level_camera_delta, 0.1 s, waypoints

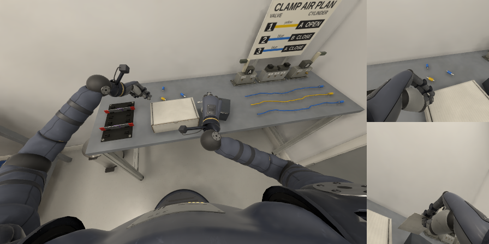R 104 408 412, 9 60 80, 7 -80 59, 0, tips 15 40 124, 23 50 126, 7 54 125, -10 42 59, -21 40 53. L -176 424 459, 62 78 3, 18 -10 -98, 0, tips 15 -42 124, 24 -51 125, 6 -50 125, -10 -42 60, -22 -40 55. Camera 1434, 0 81 58, 100 0 0

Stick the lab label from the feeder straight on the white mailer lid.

R400500520508478500501t500504499i500502500m499497499r500500500l500500500 L501500500500499500500t500498500i500502499m500501499r499500499l501500500
